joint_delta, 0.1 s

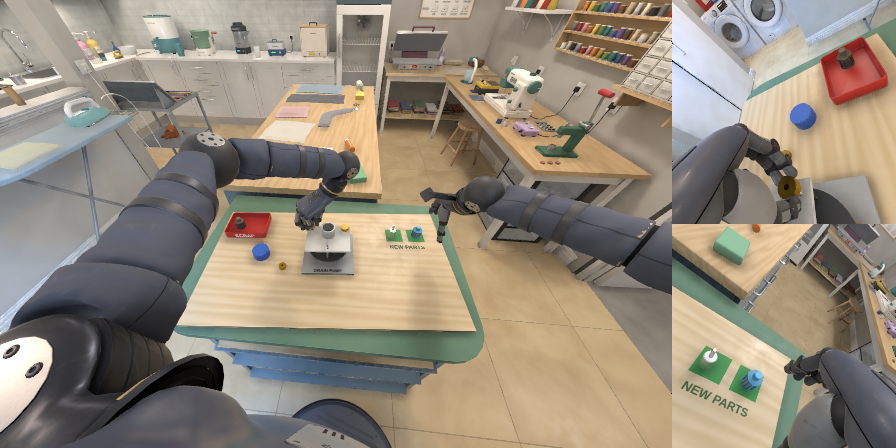R joints 91 24 -104 79 -117 51 -126, 671 -73 167, 0 0 -100, 97 24 0, 96, tips 15 -12 123, 21 106 124, 4 106 125, -13 107 122, -28 104 102. L joints 93 29 -114 70 95 -106 171, 551 287 143, 0 0 -100, 66 -75 0, 16, tips 14 -31 124, 24 -61 125, 6 -62 125, -10 -43 56, -22 -42 51. Torso joints 794. Base. Head 22 46. Camera 126 30 647, 65 26 -72, 38 -93 0

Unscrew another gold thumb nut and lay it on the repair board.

R500500500501499500501500 L500501500502499500500485t502489497i499505498m500505498r500500500l501501501
